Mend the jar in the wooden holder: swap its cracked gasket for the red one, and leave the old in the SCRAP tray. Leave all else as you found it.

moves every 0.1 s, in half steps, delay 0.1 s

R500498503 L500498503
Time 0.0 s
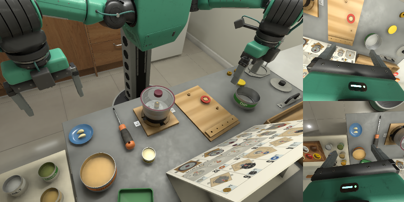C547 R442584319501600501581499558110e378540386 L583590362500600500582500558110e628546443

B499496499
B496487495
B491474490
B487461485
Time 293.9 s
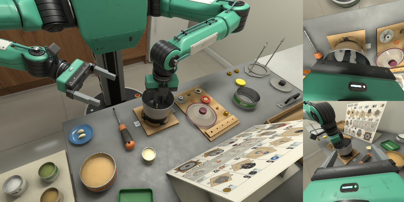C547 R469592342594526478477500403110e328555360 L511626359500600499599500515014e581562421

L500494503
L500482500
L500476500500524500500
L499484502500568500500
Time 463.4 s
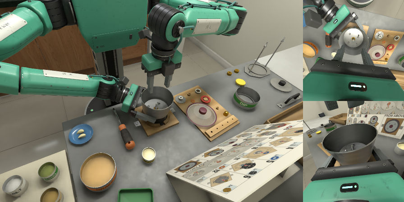C547 R512624350594525478477500403105e383569331 L508598351500600500588500547054e575562414

R500492503 L500472503e498468506
R500486503 L500444503e492450504
R497478503 L497428503e489444504
R499474502 L497436503e489440507
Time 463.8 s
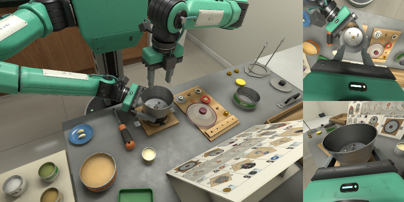C547 R512622350594525478477500403105e383568331 L508591351500600500588500547054e574556415

R500478503 L500462503e494456508
R500478503 L500484503
R500484503
hold
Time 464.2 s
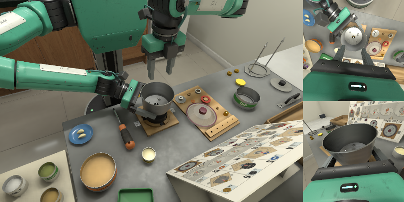C547 R512618351594525478477500403105e382564331 L508584351500600500588500547054e573547416

hold
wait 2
R500482503
R502466501
R502450501 L500498503
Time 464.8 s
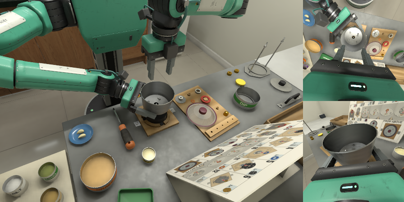C547 R512617351594525478477501403105e382563332 L508584351500600500588500547054e573547416

R499446502
R493448499
R484456497
R471468491
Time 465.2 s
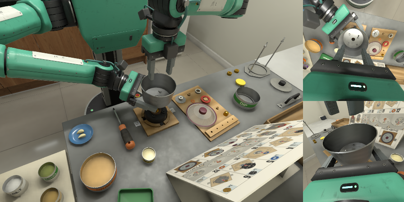C547 R511607350594525478477500403105e380555333 L508584351500600500588500547054e573547416

R459478486
R447488482
R441494479
R440498478
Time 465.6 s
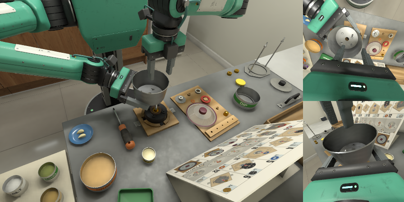C547 R503602347594525478477500403105e369552336 L508584351500600500588500547054e573547416

R439498480
R439498480
R440498478
R440498478
